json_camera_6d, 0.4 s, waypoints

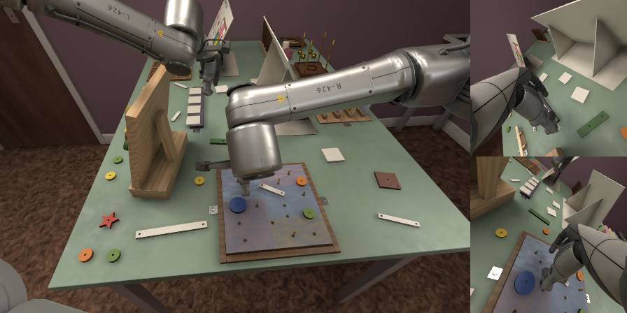R 26 59 561, 1 70 72, 11 -71 69, 23, tips 15 23 122, 17 77 123, 7 47 80, -11 44 71. L -67 -203 670, 0 70 71, -20 70 -69, 23, tips 15 -23 122, 17 -77 123, 7 -47 80, -11 -43 71. Base. Head 12 46. Camera 515, 0 -69 -72
{"right": {"position": [0.026, 0.059, 0.561], "rotation": [-0.994, -0.069, 0.081, 0.105, -0.714, 0.692], "gripper": 0.023, "thumb": [0.015, 0.023, 0.122], "index": [0.017, 0.077, 0.123], "middle": [0.007, 0.047, 0.080], "ring": [-0.011, 0.044, 0.071]}, "left": {"position": [-0.067, -0.203, 0.670], "rotation": [0.980, 0.141, -0.138, -0.197, 0.700, -0.686], "gripper": 0.023, "thumb": [0.015, -0.023, 0.122], "index": [0.017, -0.077, 0.123], "middle": [0.007, -0.047, 0.080], "ring": [-0.011, -0.043, 0.071]}, "base": [0.000, 0.000, 0.000], "head": [0.217, 0.800]}

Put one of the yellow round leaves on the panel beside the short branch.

{"right": {"position": [-0.097, 0.043, 0.608], "rotation": [-1.000, 0.015, -0.016, -0.022, -0.723, 0.690], "gripper": 0.023, "thumb": [0.015, 0.023, 0.122], "index": [0.017, 0.077, 0.123], "middle": [0.007, 0.047, 0.080], "ring": [-0.011, 0.044, 0.071]}, "left": {"position": [-0.173, -0.281, 0.738], "rotation": [0.979, 0.145, -0.143, -0.204, 0.703, -0.681], "gripper": 0.022, "thumb": [0.015, -0.023, 0.122], "index": [0.017, -0.077, 0.123], "middle": [0.007, -0.047, 0.080], "ring": [-0.011, -0.043, 0.071]}, "base": [0.000, 0.000, 0.000], "head": [0.217, 0.801]}
